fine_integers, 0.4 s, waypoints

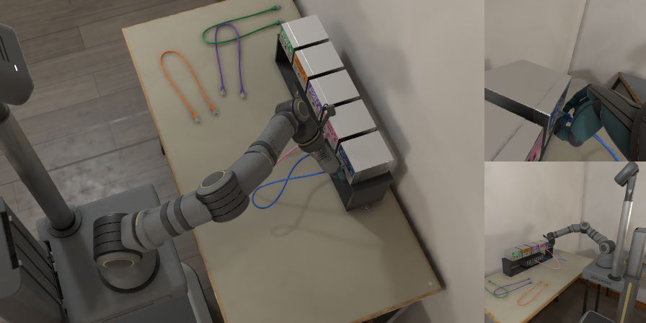R 630 39 947, 52 -5 -85, -6 -100 2, 3, tips 14 27 91, 15 48 92, 5 37 53. Base. Camera 127 -507 2351, 18 41 -89, 94 -35 2
63033,3860,94701,29899,-843,8496,255,1381,2742,9131,1529,4768,9183,549,3745,5300,0,0,0

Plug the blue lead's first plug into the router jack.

61510,3828,94934,29892,-905,8542,701,1367,2488,9117,1530,5196,9200,548,3696,5368,0,0,0
